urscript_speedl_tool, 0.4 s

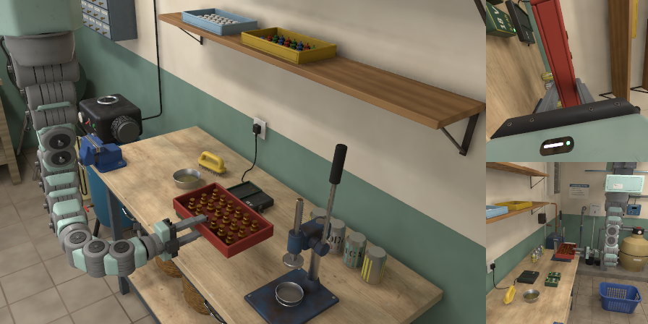R -99 823 1079, 80 -2 60, -1 -100 -1, 39. Base. Camera 1906, 2 49 87, 100 -3 0

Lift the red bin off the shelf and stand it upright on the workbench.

speedl(in_tool([0.009, -0.196, -0.098, 0.00, -0.02, 0.00]), a=5)
rq_move(252)
set_base([0.000, 0.000, 0.000])
